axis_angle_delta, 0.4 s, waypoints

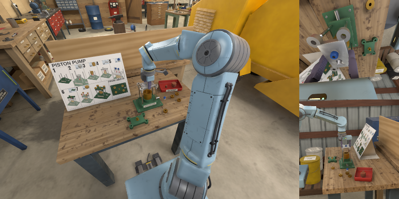R 515 -48 165, 0 0 -100, -100 0 0, 55. Base. Camera 16 153 572, 67 -28 -69, -38 -92 0

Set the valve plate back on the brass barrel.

position: 0.0 0.0 -0.8; rotation: -0.96 -0.29 -0.02 0.3; gripper: 4.2
base: 0.1 0.0 0.0
